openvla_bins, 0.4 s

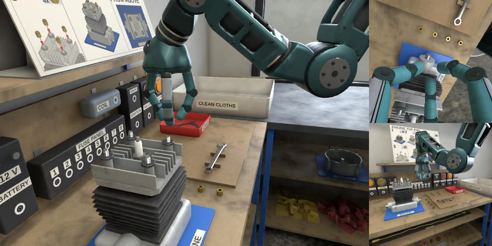R -29 -16 553, 4 93 37, 85 17 -50, 24, tips 0 -21 153, 18 10 152, -18 10 153. Base. Camera 1231, -4 -93 -37

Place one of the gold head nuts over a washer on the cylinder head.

142 190 173 128 152 139 43 128 128 128 128 128 128 128 128 128 128 128 128
